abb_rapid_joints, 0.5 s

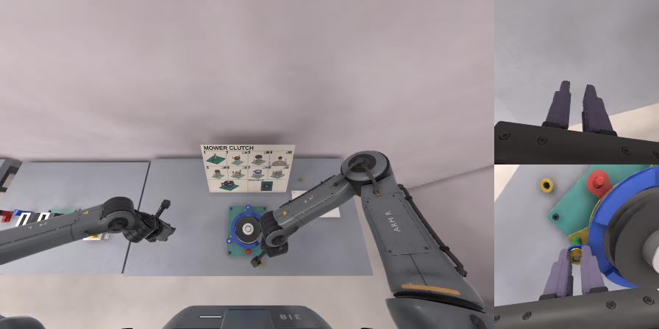R joints 73 13 -130 121 -58 -36 -133, 191 -90 106, 0 0 -100, 55 83 0, 16. L joints 75 73 -120 130 -56 -31 -72, 239 326 158, 0 0 -100, -50 -87 0, 20. Torso joints 642. Base. Head 0 67. Camera 218 0 901, 39 0 -92, 0 -100 0
T_ROB_R: MoveAbsJ [72.7,12.7,-130.2,121.0,-58.4,-36.4,-132.6], vmax, fine, tool0;
T_ROB_R: g_MoveTo 16.2;
T_ROB_L: MoveAbsJ [74.7,73.3,-119.9,130.2,-55.7,-30.6,-71.6], vmax, fine, tool0;
T_ROB_L: g_MoveTo 20.5;
Set_torso [642.0];
Set_base [0.0,0.0,0.0];
Set_head [0.0,67.0];

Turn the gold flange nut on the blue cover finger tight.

T_ROB_R: MoveAbsJ [66.2,17.7,-122.7,120.2,-65.5,-39.2,-83.6], vmax, fine, tool0;
T_ROB_R: g_MoveTo 0.1;
Set_base [-0.1,0.0,0.0];
